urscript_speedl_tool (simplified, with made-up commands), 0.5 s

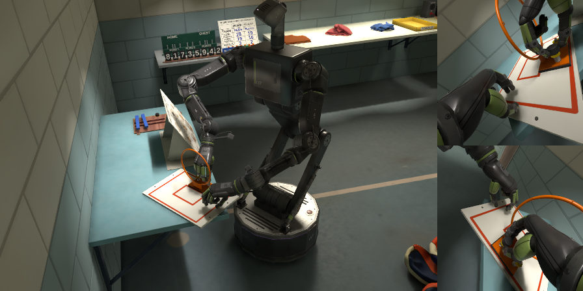R -102 956 1347, -2 100 -9, -27 -9 -96, 20, tips 15 29 124, 24 65 126, 7 64 126, -10 40 66, -21 39 59. L -83 985 1199, -41 91 3, 91 41 -9, 30, tips 15 -24 124, 24 -69 125, 6 -70 125, -10 -40 66, -22 -39 59. Base. Camera 1724, -3 51 86, 100 6 0

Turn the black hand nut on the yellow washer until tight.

right: speedl(in_tool([0.004, 0.000, 0.001, -0.01, 0.01, 1.95]), a=5)
right: rq_move(249)
right: set_thumb([0.003, 0.019, -0.005])
right: set_index([-0.003, -0.009, -0.003])
right: set_middle([-0.002, -0.009, -0.005])
right: set_ring([0.000, 0.002, -0.004])
right: set_little([-0.001, 0.002, -0.004])
left: speedl(in_tool([0.000, 0.000, 0.000, 0.00, 0.00, 0.00]), a=5)
left: rq_move(143)
left: set_thumb([0.000, 0.000, 0.000])
left: set_index([0.000, 0.000, 0.000])
left: set_middle([0.000, 0.000, 0.000])
left: set_ring([0.000, 0.000, 0.000])
left: set_little([0.000, 0.000, 0.000])
set_base([0.000, 0.000, 0.000])
